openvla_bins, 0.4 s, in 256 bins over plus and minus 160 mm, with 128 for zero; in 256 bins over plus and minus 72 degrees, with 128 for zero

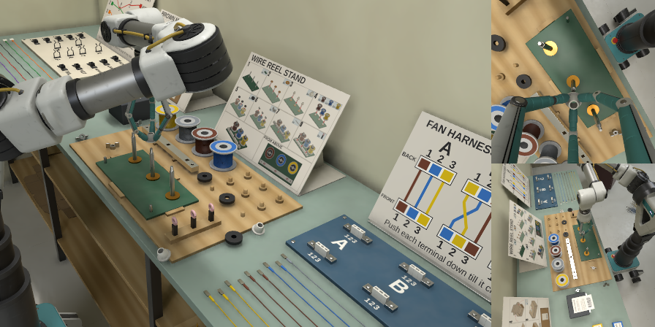R -250 -74 1307, -5 86 51, -89 -27 37, 17, tips 0 -13 198, 12 8 199, -14 8 199. Base. Camera 747, 5 -86 -50

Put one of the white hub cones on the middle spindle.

128 146 135 128 128 128 3 128 128 128 128 128 128 128 128 128 128 128 128
